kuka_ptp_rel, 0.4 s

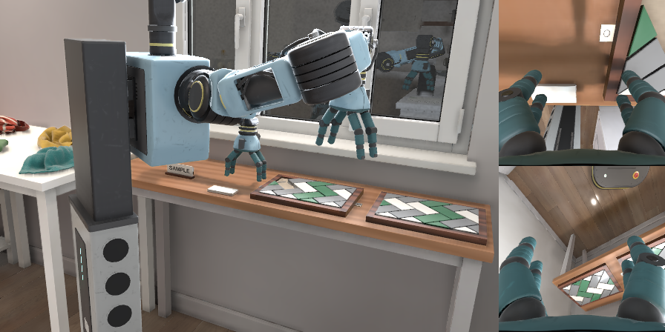R joints -10 106 28 126 113 -95 -48, 353 -312 275, 0 0 -100, 0 100 0, 112, tips 19 -66 131, 19 66 131, -19 66 131, -19 -66 131. L joints 90 53 -108 115 -95 73 4, 405 187 60, -5 -4 -100, 54 -84 0, 101, tips 19 58 131, 19 -59 131, -19 -59 131, -19 58 131. Torso joints 692. Base. Camera -346 -1018 506, 51 81 -28, 85 -53 3

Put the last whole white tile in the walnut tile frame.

R: PTP_REL {A1 -0.18, A2 0.16, A3 0.01, A4 -0.15, A5 0.03, A6 0.15, A7 -0.10}
L: PTP_REL {A1 -1.87, A2 7.80, A3 -3.30, A4 12.19, A5 -10.35, A6 -0.31, A7 6.81}
L: GRIP(101.3)
